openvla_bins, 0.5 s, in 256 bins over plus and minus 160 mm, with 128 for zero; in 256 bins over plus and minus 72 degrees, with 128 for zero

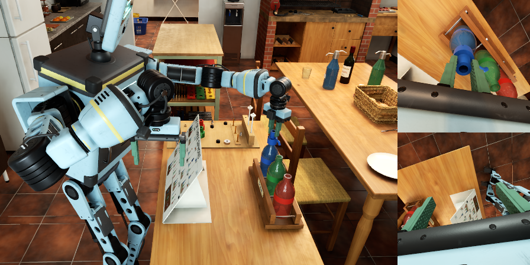R -105 74 856, -2 87 50, -100 -3 1, 110. L 324 -1 1382, -1 87 50, 60 40 -69, 24. Base. Camera 941, 2 -86 -50

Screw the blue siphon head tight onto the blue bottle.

128 128 128 128 128 128 255 128 128 128 126 215 178 0 128 128 128
